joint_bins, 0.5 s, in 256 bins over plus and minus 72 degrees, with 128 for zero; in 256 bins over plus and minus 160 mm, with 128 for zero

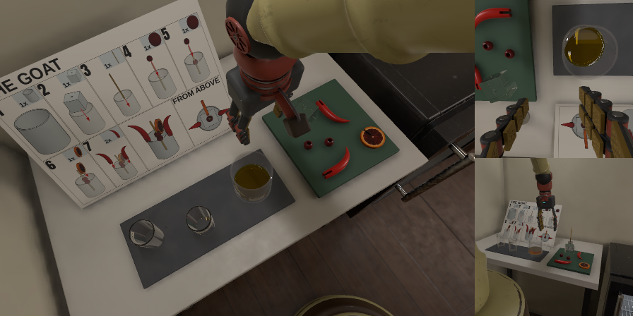R joints -20 11 39 79 -7 41 7, 639 204 149, 19 -1 -98, -31 95 -7, 69. Torso joints 258. Camera 366 274 610, 41 -3 -91, -21 -97 -7

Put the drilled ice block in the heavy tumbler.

147 151 119 110 140 146 75 134 128
